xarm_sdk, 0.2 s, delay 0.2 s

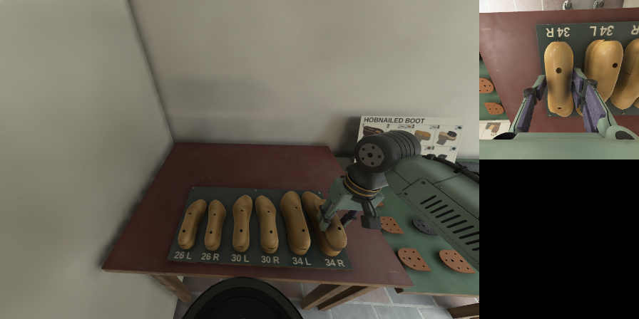R 482 -247 926, 0 0 -100, 4 100 0, 45. Base. Camera 241 3 1352, 76 3 -65, 4 -100 0
arm.set_servo_cartesian([481.8, -247.1, 926.2, 179.9, 0.0, 177.9])
arm.set_gripper_position(320)
base.move(0.0, 0.0, 0.0)

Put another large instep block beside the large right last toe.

arm.set_servo_cartesian([482.7, -247.3, 921.2, 179.9, 0.0, 178.4])
arm.set_gripper_position(252)
base.move(-0.1, -0.1, 0.0)
